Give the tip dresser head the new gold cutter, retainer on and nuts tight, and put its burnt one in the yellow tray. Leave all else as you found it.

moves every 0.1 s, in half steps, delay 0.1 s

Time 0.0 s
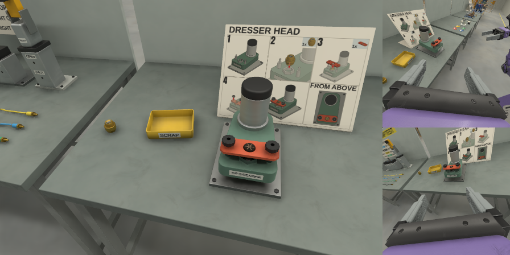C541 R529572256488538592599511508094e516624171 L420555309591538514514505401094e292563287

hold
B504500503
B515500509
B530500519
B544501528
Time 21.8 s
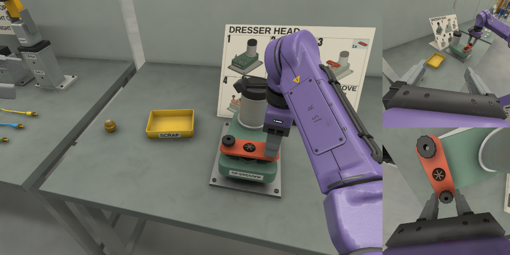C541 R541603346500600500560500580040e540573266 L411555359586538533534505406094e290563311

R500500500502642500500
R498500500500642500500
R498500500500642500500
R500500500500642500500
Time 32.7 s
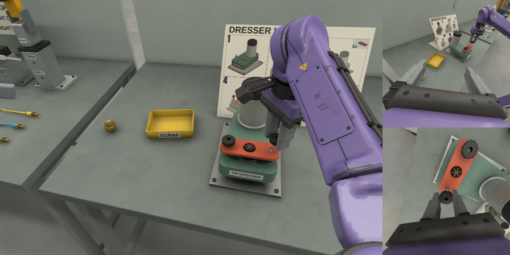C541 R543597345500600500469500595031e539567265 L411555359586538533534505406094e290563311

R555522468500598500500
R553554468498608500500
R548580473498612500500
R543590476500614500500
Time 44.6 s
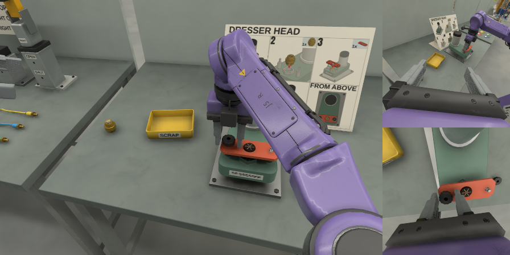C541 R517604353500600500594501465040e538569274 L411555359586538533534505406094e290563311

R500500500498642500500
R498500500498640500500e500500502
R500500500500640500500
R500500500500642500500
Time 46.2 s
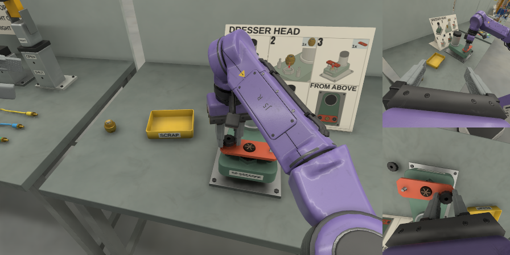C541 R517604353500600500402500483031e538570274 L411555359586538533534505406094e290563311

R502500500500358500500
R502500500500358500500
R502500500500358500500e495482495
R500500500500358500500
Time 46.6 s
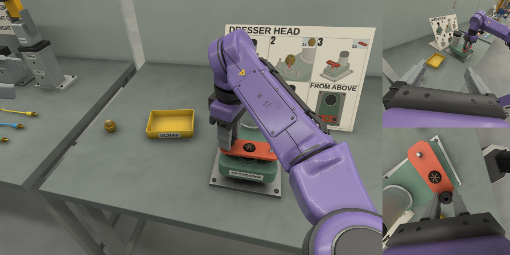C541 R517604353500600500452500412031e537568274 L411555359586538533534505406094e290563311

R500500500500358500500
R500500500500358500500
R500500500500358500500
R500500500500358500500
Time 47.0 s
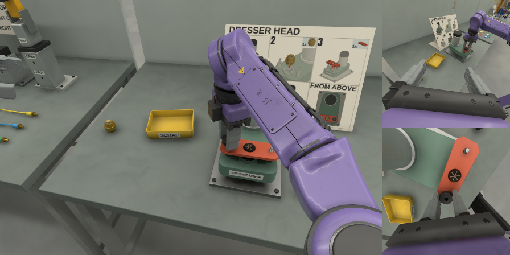C541 R517604353500600500539500408031e537565273 L411555359586538533534505406094e290563311

R502498498500358500500
R502498498500358500500
R502498498500358500500
R502498498500358500500e500500500
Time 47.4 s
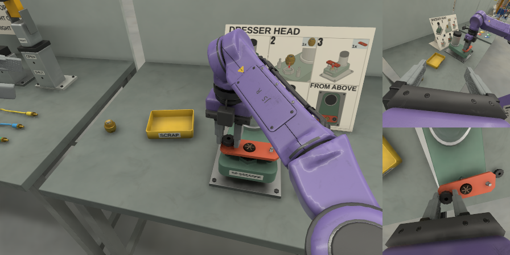C541 R517604353500600500599500484031e536564273 L411555359586538533534505406094e290563311

R502498498500358500500
R502498498500358500500
R502498498500358500500e500500500
R502498498500358500500
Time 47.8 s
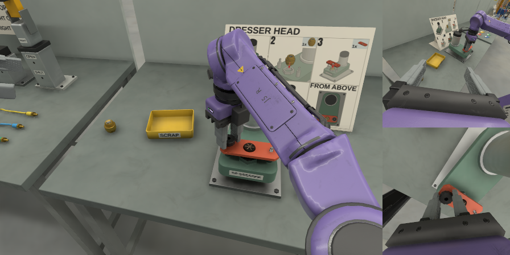C541 R517604353500600500574500568031e536564273 L411555359586538533534505406094e290563311

R502498498500358500500
R502498500500358500500
R502498500500358500500e502504502
R502498500500366500500
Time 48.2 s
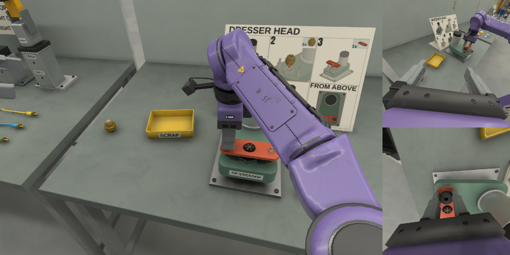C541 R516604353500600500493500600031e536563272 L411555359586538533534505406094e290563311

R502498500500408500500
hold
hold
hold
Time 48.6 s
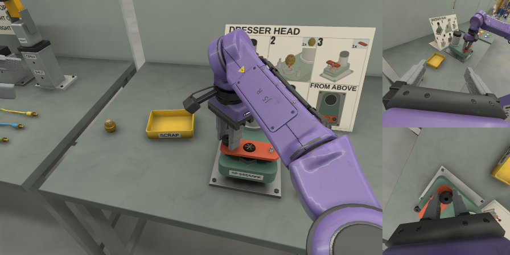C541 R516604353500600500444500583031e536564273 L411555359586538533534505406094e290563311

R502500500500550500515
R502500500500600500509
R502500498498636500500
R500500500500642500500
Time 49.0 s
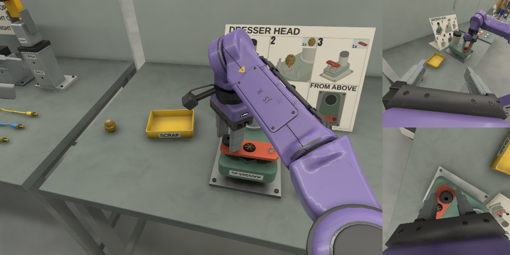C541 R517604353500600500479500598040e536565273 L411555359586538533534505406094e290563311

R500498500500642500500
R500500500500642500500
R500500500500642500500
R500500500500642500500
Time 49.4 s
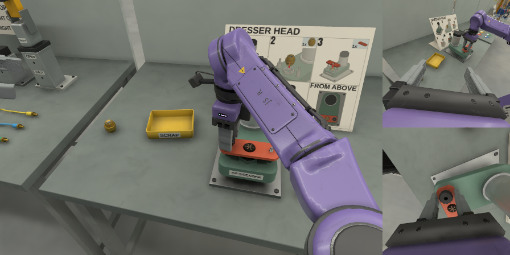C541 R517603353500600500554500584040e537566273 L411555359586538533534505406094e290563311

R500500500500642500500
R500500500500642500500
R500500500500642500500
R498500500500640500500
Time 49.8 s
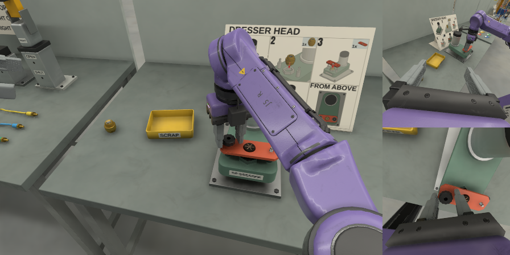C541 R517603353500600500600500510040e537568274 L411555359586538533534505406094e290563311

R498500500500640500500
R500500500500642500500e500500500
R500500498500642500500
R500498500500642500500
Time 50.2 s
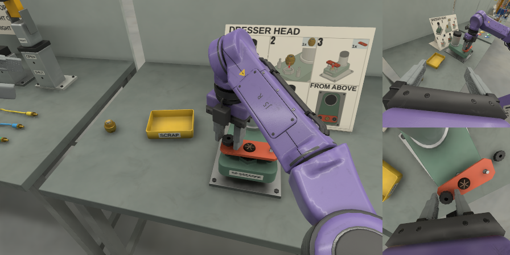C541 R517604353499600500570500428040e538570274 L411555359586538533534505406094e290563311

R500500500500642500500e500498500
R500500500498642500500
R500500500498642500500
R498500500500642500500e500500500
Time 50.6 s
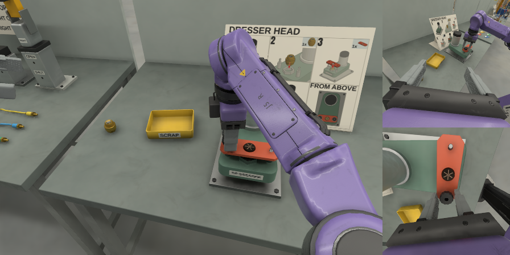C541 R517603353500600500476500403040e538569275 L411555359586538533534505406094e290563311

R500500500500642500500
R500498500500642500500
R500500498500642500500
R500500500500634500500
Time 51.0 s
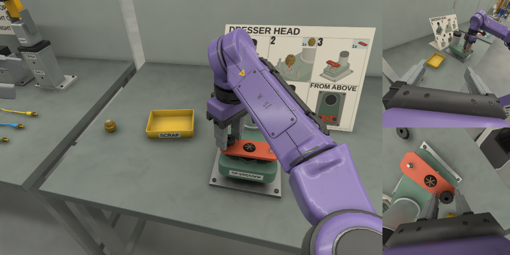C541 R517603353500600500409500458040e538570275 L411555359586538533534505406094e290563311

R500500500500592500500
R500500500500536500486
R500500500500460500500
R500500500500402500500
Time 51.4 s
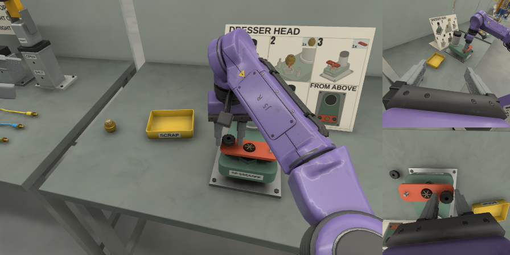C541 R517603353500600500400500508038e538571275 L411555359586538533534505406094e290563311

R502500500500368500500
R502500500500360500500
R502500500500358500494
R502500500500358500500
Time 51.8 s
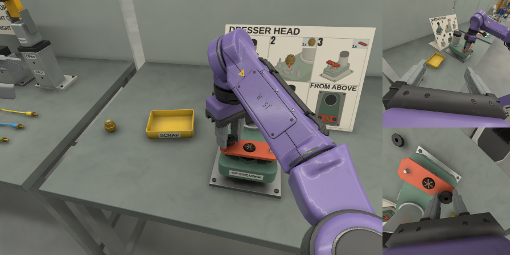C541 R517603353500600500426500433031e538569274 L411555359586538533534505406094e290563311

R502500500500358500500
R502500500500358500500
R502500500500358500500
R502500500500358500500
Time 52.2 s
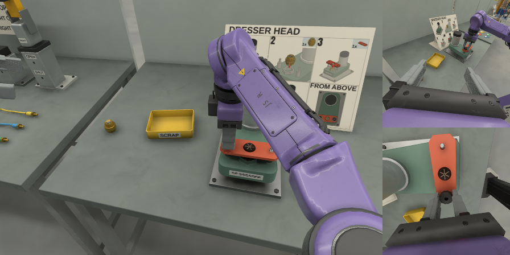C541 R517603353500600500507500400031e537568274 L411555359586538533534505406094e290563311

R502500500500358500500
R502500500500358500500
R502500500500358500500
R502500500500358500500
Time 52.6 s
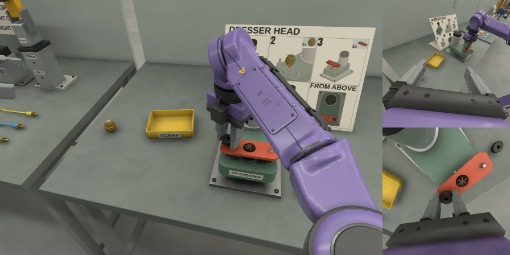C541 R517603353500600500575500434031e537566274 L411555359586538533534505406094e290563311

R502500500500358500500e495484495
R502500500500358500500
R502500500500358500500
R502500500500358500500e500502500
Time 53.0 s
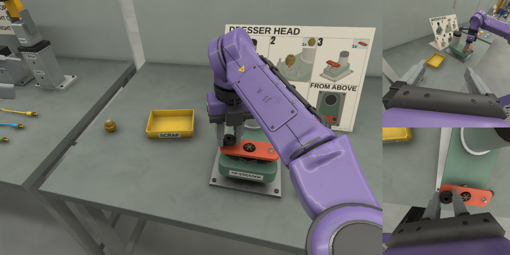C541 R517603353500600500596500529031e536563273 L411555359586538533534505406094e290563311

R502500500500358500500
R502500498500358500500
R502500500500358500500
R502500500500358500500e502504500
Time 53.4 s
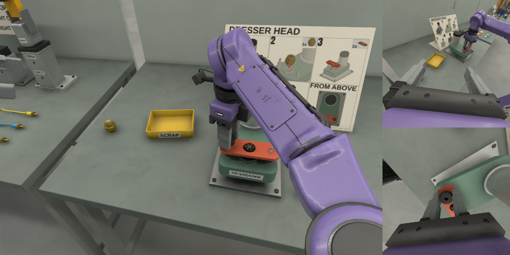C541 R517603353500600500537500593031e536563273 L411555359586538533534505406094e290563311

R502500500500358500500
R502500500500368500500
R502500500500408500500
hold
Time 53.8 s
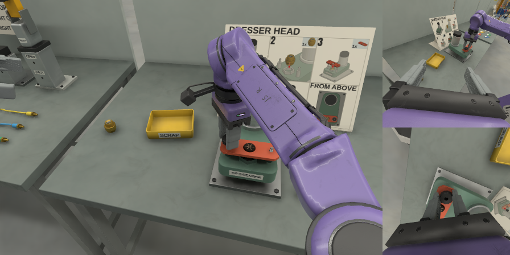C541 R517603353500600500454500589031e536563273 L411555359586538533534505406094e290563311

R502500500500488500500
hold
hold
R502500500500550500515
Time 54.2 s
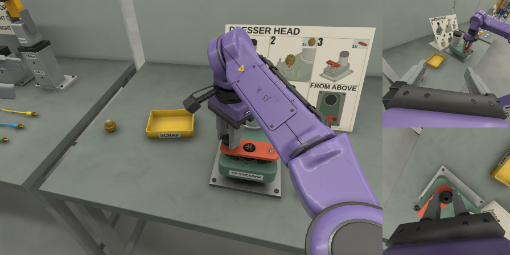C541 R517603353500600500444500583031e536563273 L411555359586538533534505406094e290563311

R502500500500602500510
R500500500500636500500
R500500500500642500500
R498500500500642500500
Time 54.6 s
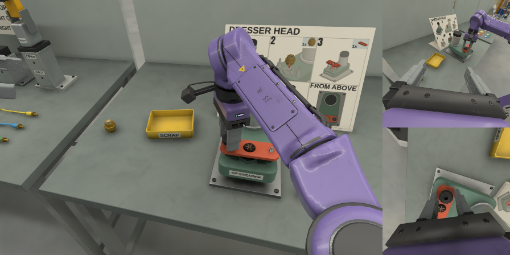C541 R517603353500600500490500599041e536564273 L411555359586538533534505406094e290563311

R500500498500642500500
R500500500500642500500
R500500500500642500500
R500500500500642500500
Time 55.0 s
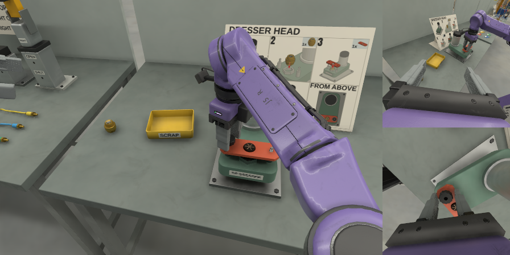C541 R517603353500600500579501561041e537567274 L411555359586538533534505406094e290563311

R500500500500642500500
R500500500500642498500
R500500500500642498500
R498498500500640500500
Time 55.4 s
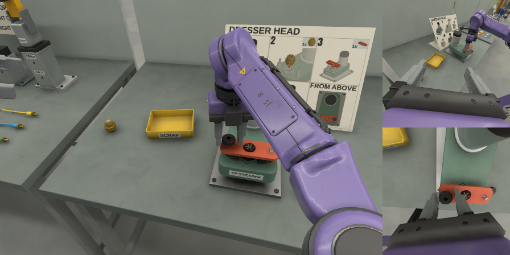C541 R517603353500600500597500476041e538569274 L411555359586538533534505406094e290563311

R498500500500642500500
R500500500500642500500e500500500
R500500500500642500500
R500500500500642500500
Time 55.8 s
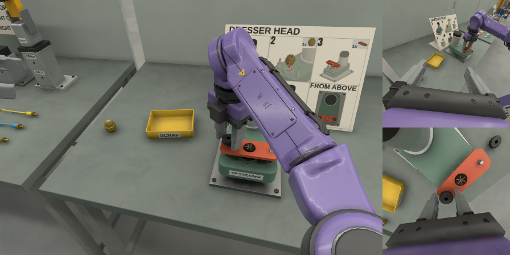C541 R517603353500600500552500414041e538570275 L411555359586538533534505406094e290563311

R500500500500642500500e500500500
R500500500500642500500
R500500500500640500500
R500500498500642500500e500500500
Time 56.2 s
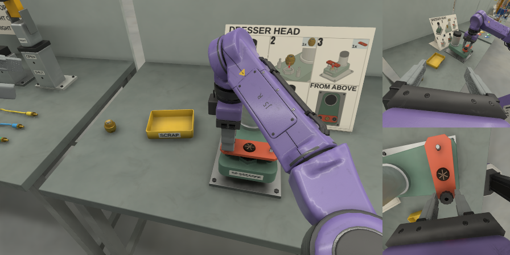C541 R517603353500600500465500406041e538570275 L411555359586538533534505406094e290563311

R500500500500642500500e498492498
R500498500500642500500
R498498500500634500500
R500500500500592502500
